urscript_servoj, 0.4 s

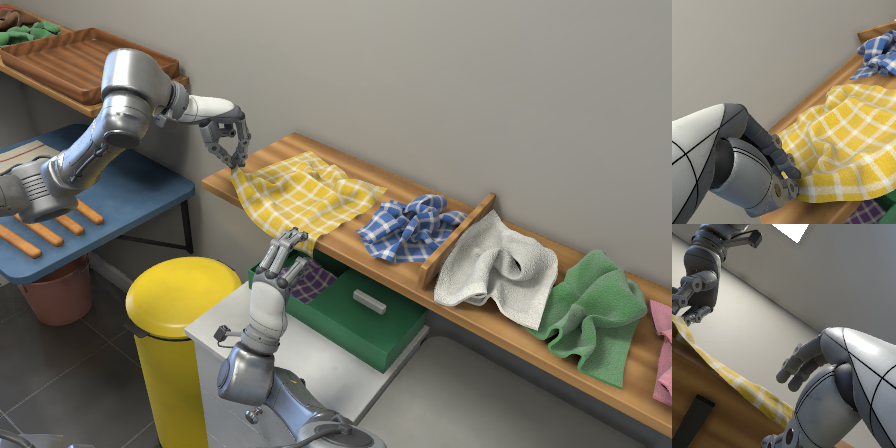R joints 58 40 -96 86 -80 -99 135, 657 -89 1057, 95 16 25, -25 -4 97, 58, tips 13 14 134, 26 88 135, 6 88 135, -11 43 71. L joints 56 30 -27 119 30 -102 47, 679 106 1143, 23 -8 -97, -95 17 -24, 0, tips 18 -44 133, 26 -56 135, 7 -54 134, -11 -46 61. Torso joints 724. Base. Camera 162 -572 1637, 62 51 -60, 67 -74 7
servoj([1.0193, 0.6936, -1.6676, 1.5025, -1.4024, -1.7344, 2.3617]) # right
rq_move(113) # right
set_thumb([0.013, 0.014, 0.134]) # right
set_index([0.026, 0.088, 0.135]) # right
set_middle([0.006, 0.088, 0.135]) # right
set_ring([-0.011, 0.043, 0.071]) # right
servoj([0.9777, 0.5162, -0.4748, 2.0685, 0.5253, -1.7783, 0.8224]) # left
rq_move(255) # left
set_thumb([0.018, -0.044, 0.133]) # left
set_index([0.026, -0.056, 0.135]) # left
set_middle([0.007, -0.054, 0.134]) # left
set_ring([-0.011, -0.046, 0.061]) # left
set_torso([0.724])
set_base([0.000, 0.000, 0.0000])

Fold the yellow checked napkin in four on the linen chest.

servoj([0.9994, 0.6810, -1.6221, 1.4603, -1.4390, -1.7110, 2.3799]) # right
rq_move(114) # right
set_index([0.025, 0.087, 0.135]) # right
set_ring([-0.011, 0.044, 0.071]) # right
set_thumb([0.020, -0.062, 0.126]) # left
set_index([0.023, -0.045, 0.131]) # left
set_middle([0.006, -0.048, 0.131]) # left
set_ring([-0.011, -0.046, 0.060]) # left
